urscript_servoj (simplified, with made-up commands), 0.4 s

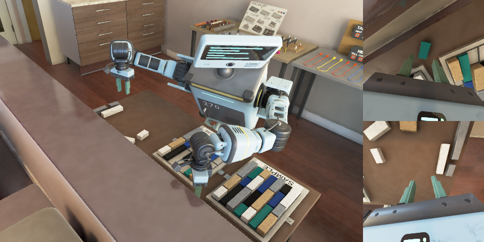R joints 159 86 -92 120 -71 115 -142, 364 -437 166, 0 1 -100, 0 -100 -1, 41. L joints 131 17 -88 59 93 -96 -14, 656 133 67, 0 0 -100, -84 -55 0, 46. Torso joints 269. Base. Camera 1289 375 842, -73 -37 -58, -49 87 6
right: servoj([2.7668, 1.5059, -1.6006, 2.0901, -1.2431, 2.0126, -2.4829])
right: rq_move(161)
left: servoj([2.2911, 0.2907, -1.5275, 1.0358, 1.6172, -1.6817, -0.2409])
left: rq_move(147)
set_torso([0.269])
set_base([0.000, 0.000, 0.0000])

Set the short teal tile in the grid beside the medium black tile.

left: servoj([2.2825, 0.2899, -1.5282, 1.0323, 1.6119, -1.6756, -0.2446])
set_base([0.000, 0.000, -0.0003])
